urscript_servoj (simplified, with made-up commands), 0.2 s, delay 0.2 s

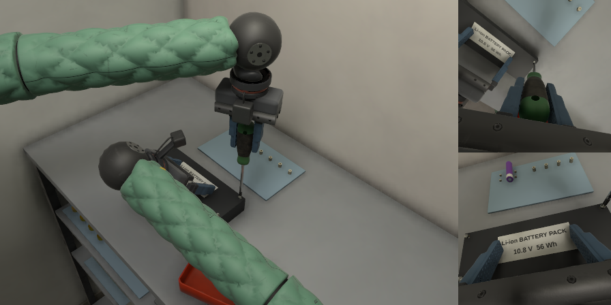R joints 38 20 -58 97 -8 -99 85, 826 -87 56, 61 -44 -65, -59 -81 0, 100. L joints 74 6 -81 79 73 -93 61, 797 -201 198, 0 0 -100, -18 -98 0, 32. Torso joints 843. Base. Camera 208 -237 698, 74 8 -67, 14 -99 4
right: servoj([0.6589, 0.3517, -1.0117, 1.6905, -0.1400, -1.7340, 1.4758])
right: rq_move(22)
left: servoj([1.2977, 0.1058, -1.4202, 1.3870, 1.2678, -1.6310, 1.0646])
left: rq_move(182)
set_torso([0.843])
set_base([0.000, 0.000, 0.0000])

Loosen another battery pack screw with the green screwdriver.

right: servoj([0.6556, 0.3519, -1.0102, 1.6866, -0.1351, -1.7274, 1.4777])
left: servoj([1.3427, 0.1091, -1.4847, 1.3881, 1.3264, -1.5816, 0.1662])
left: rq_move(255)
set_base([0.000, 0.000, -0.0002])
